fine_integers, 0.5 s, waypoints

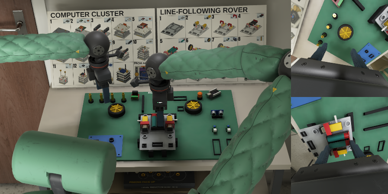R 665 -91 76, -1 0 -100, 98 19 -1, 64. L 721 129 105, 0 0 -100, -83 -56 0, 76. Camera -556 -355 1190, 75 19 -64, 21 -98 -4
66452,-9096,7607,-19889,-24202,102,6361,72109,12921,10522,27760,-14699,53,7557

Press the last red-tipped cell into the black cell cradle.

66442,-9072,5916,-19885,-24208,93,5362,72091,12924,10535,27762,-14697,59,7557
